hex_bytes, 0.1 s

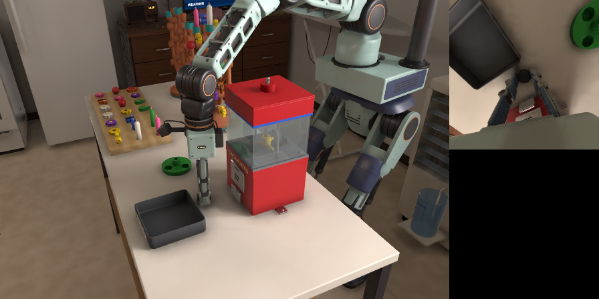R -66 552 738, 0 100 -1, -12 1 99, 32. Base. Camera 578, -1 51 86, 100 3 0

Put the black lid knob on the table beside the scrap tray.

8008007F3800800800A41800800800
